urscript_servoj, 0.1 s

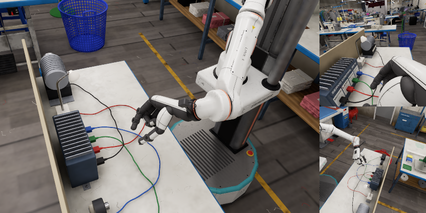R joints -33 28 96 148 -85 19, 692 144 149, 65 -12 -75, -18 -98 0, 24, tips 21 35 176, 22 99 178, 8 62 105, -14 57 94, -30 55 85. Torso joints 483. Base. Camera 1025 613 817, -48 -55 -69, -80 59 9
servoj([-0.5742, 0.4849, 1.6712, 2.5794, -1.4889, 0.3375])
rq_move(210)
set_thumb([0.021, 0.035, 0.176])
set_index([0.022, 0.099, 0.178])
set_middle([0.008, 0.062, 0.105])
set_ring([-0.014, 0.057, 0.094])
set_little([-0.030, 0.055, 0.085])
set_torso([0.483])
set_base([0.000, 0.000, 0.0000])

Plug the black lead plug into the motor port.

halt
